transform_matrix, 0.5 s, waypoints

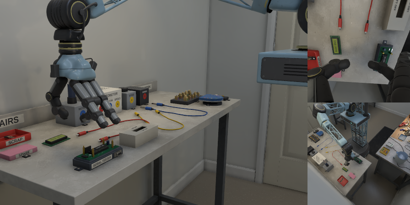R 580 513 88, 0 0 -100, -99 -11 0, 47, tips 0 -35 158, 30 118 163, 0 35 160, -30 125 157. Base. Camera -66 1050 306, 57 -80 -21, -82 -58 1
matrix: 0.108 -0.994 -0.001 0.580 -0.994 -0.108 0.001 0.513 -0.001 0.001 -1.000 0.088; gripper: 0.047; thumb: 0.000 -0.035 0.158; index: 0.030 0.118 0.163; middle: 0.000 0.035 0.160; ring: -0.030 0.125 0.157
base: 0.000 0.000 0.000

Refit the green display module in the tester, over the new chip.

matrix: 0.137 -0.991 0.002 0.670 -0.991 -0.137 -0.001 0.502 0.001 -0.002 -1.000 0.055; gripper: 0.045; index: 0.030 0.124 0.156; middle: 0.000 0.034 0.160
